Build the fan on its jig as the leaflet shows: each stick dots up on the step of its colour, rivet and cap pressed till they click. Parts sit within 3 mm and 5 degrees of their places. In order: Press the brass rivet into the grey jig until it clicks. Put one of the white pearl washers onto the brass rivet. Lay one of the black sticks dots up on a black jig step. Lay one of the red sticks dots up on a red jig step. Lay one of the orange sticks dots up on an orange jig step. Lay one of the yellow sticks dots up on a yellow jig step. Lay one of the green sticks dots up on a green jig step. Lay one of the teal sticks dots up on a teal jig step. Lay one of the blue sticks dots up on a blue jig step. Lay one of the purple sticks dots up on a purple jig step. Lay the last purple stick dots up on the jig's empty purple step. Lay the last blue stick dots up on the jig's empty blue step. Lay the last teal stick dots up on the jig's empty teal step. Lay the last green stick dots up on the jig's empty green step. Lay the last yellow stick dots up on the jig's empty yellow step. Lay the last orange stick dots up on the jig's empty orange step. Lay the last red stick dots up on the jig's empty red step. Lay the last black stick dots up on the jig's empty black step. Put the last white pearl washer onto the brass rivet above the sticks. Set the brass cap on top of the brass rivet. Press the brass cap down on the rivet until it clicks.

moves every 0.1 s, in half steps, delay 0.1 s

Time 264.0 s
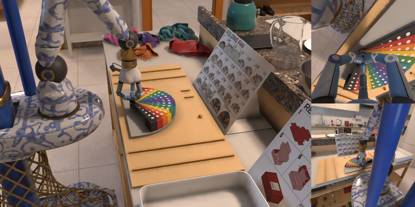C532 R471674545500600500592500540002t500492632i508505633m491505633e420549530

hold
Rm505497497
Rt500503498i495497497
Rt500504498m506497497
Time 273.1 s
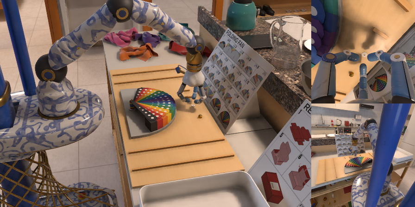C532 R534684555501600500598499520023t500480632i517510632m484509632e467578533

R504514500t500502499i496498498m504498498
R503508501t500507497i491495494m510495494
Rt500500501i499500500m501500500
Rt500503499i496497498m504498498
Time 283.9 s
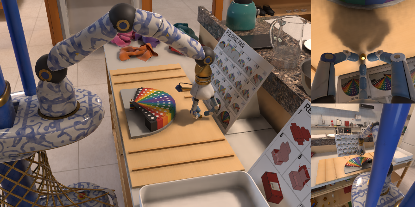C532 R540686532500600500562500578024t500480632i517510632m483510632e470583519

hold
hold
hold
Rt500503500i498499500m502499500
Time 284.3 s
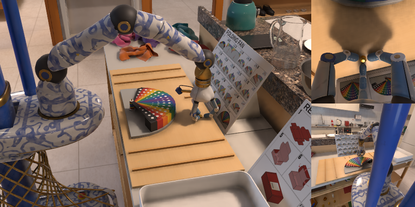C532 R540688532500600500562500578024t500480632i517510632m483510632e471584519

Rt500505500i496498500m504498500
Rm504498500
Rt500504500i496498500m504498500
Rt500504500i496498500m504498500
Ri496498500m504498500
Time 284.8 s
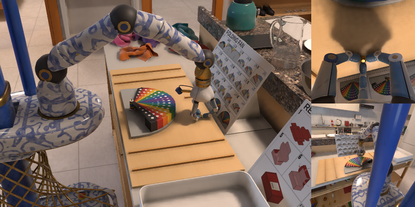C532 R540688532500600500562500578015t500485632i513508632m487507632e471584519

Rt500498500i501500500m504498500
Rt500501499i498499498m502499498
Rt500504498i494497496m505497496
Rt500505497i493496495m505497495
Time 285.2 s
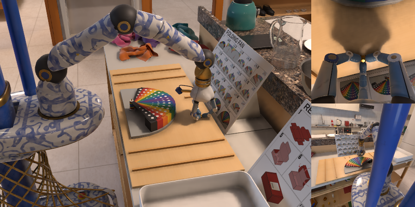C532 R540688532500600500562500578012t500485632i513507633m489506633e471584519

R498498501i494496496
R496488501t500502499i496497498m503499498
R492470501
R474444503
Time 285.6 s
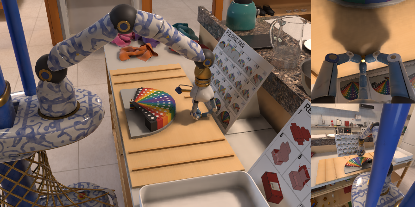C532 R539687532500600500562500578010t500487632i512507632m490506632e470583519

R454424509
R430424511t500503498i495497497m504498498
R409438514t500504497i494497496m504498497
R392462519i494497495m505497497
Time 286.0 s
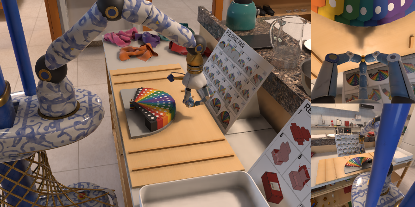C532 R530673534501600500562499578009t500487632i511506632m490506632e459571520

R380484521t500505497i493496495
R374494521t500506496i492496494m506496496
R372498522i492495494m507496495
R372500524
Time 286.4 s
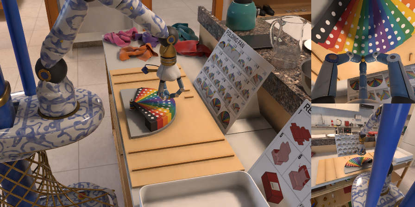C532 R505668538502600500562499578009t500487632i511506632m490506632e440556522

R376502523
R390506520
R411510514
R448512509
